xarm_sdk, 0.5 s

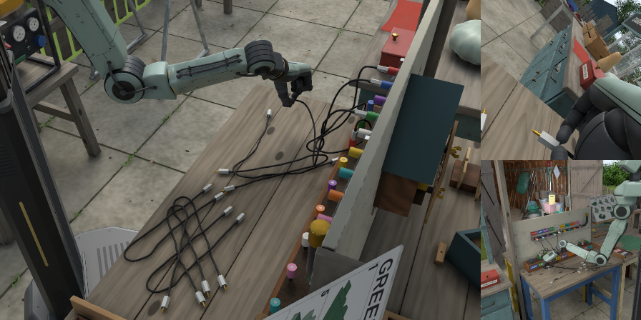R 670 -58 98, 24 -9 -97, 77 63 13, 0, tips 22 40 131, 25 62 131, 8 54 76, -13 52 67. Base. Camera 163 -1175 980, 21 70 -68, 96 -29 0
arm.set_servo_cartesian([669.7, -58.3, 98.1, 172.1, 13.0, 127.5])
arm.set_gripper_position(0)
arm.move_thumb(21.8, 39.9, 131.0)
arm.move_index(25.1, 62.5, 131.0)
arm.move_middle(8.0, 53.7, 75.7)
arm.move_ring(-13.4, 51.8, 67.4)
base.move(0.0, 0.0, 0.0)

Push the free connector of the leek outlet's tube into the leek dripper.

arm.set_servo_cartesian([743.5, -82.3, 142.9, 167.8, 35.8, 127.7])
arm.set_gripper_position(2)
arm.move_thumb(26.8, 74.0, 108.1)
arm.move_index(32.1, 35.0, 108.4)
arm.move_middle(8.0, 53.1, 76.4)
arm.move_ring(-13.4, 51.9, 67.4)
